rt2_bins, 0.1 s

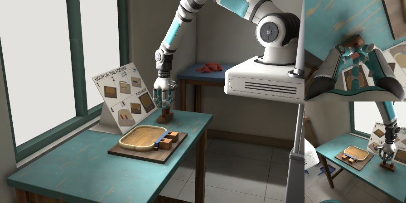R 616 -175 89, 0 0 -100, 98 18 0, 10, tips 0 -13 146, 16 -5 146, 6 11 144, -6 11 145, -16 -5 146. Camera -183 1170 582, 52 -80 -29, -84 -54 -1

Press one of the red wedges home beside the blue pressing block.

0 123 137 141 128 128 128 223 128 128 128 128 128 128 129 128 129 127 128 129 128 128 128
